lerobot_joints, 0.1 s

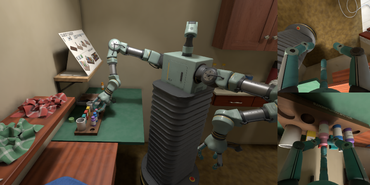R joints -66 145 17 116 36 -52 89, 546 -332 900, 60 -14 -79, 57 77 30, 17, tips 0 -19 146, 16 10 146, -11 6 143. L joints 25 96 -53 138 95 -79 -50, 245 416 904, 0 0 -100, 50 87 0, 60, tips 0 38 146, 33 -19 146, -33 -19 146. Torso joints 410. Base. Camera 857 648 1511, -52 -74 -43, -82 57 4
{"right_j1.pos": -66.3, "right_j2.pos": 145.2, "right_j3.pos": 17.1, "right_j4.pos": 116.0, "right_j5.pos": 35.8, "right_j6.pos": -52.1, "right_j7.pos": 88.5, "right_grip.pos": 12, "right_thumb_x.pos": 0.0, "right_thumb_y.pos": -18.7, "right_thumb_z.pos": 145.8, "right_index_x.pos": 15.6, "right_index_y.pos": 9.8, "right_index_z.pos": 146.1, "right_middle_x.pos": -10.7, "right_middle_y.pos": 6.2, "right_middle_z.pos": 143.1, "left_j1.pos": 24.8, "left_j2.pos": 96.5, "left_j3.pos": -52.7, "left_j4.pos": 138.0, "left_j5.pos": 95.0, "left_j6.pos": -79.3, "left_j7.pos": -50.0, "left_grip.pos": 42, "left_thumb_x.pos": 0.0, "left_thumb_y.pos": 37.8, "left_thumb_z.pos": 146.5, "left_index_x.pos": 32.8, "left_index_y.pos": -18.8, "left_index_z.pos": 146.5, "left_middle_x.pos": -33.1, "left_middle_y.pos": -19.1, "left_middle_z.pos": 146.5, "t1.pos": 409.9, "forward.pos": 0.0, "left.pos": 0.0, "turn_left.pos": 0.0}

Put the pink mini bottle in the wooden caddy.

{"right_j1.pos": -66.5, "right_j2.pos": 145.1, "right_j3.pos": 17.2, "right_j4.pos": 116.1, "right_j5.pos": 35.6, "right_j6.pos": -52.4, "right_j7.pos": 88.6, "right_grip.pos": 1, "right_thumb_x.pos": 0.0, "right_thumb_y.pos": -14.7, "right_thumb_z.pos": 144.8, "right_index_x.pos": 12.6, "right_index_y.pos": 3.8, "right_index_z.pos": 144.1, "right_middle_x.pos": -9.7, "right_middle_y.pos": 5.9, "right_middle_z.pos": 142.8, "left_j1.pos": 24.7, "left_j2.pos": 96.5, "left_j3.pos": -52.7, "left_j4.pos": 138.0, "left_j5.pos": 95.0, "left_j6.pos": -79.3, "left_j7.pos": -49.9, "left_grip.pos": 42, "left_thumb_x.pos": 0.0, "left_thumb_y.pos": 37.9, "left_thumb_z.pos": 146.4, "left_index_x.pos": 32.8, "left_index_y.pos": -18.9, "left_index_z.pos": 146.4, "left_middle_x.pos": -33.2, "left_middle_y.pos": -19.2, "left_middle_z.pos": 146.4, "t1.pos": 409.9, "forward.pos": 0.0, "left.pos": 0.0, "turn_left.pos": 0.0}
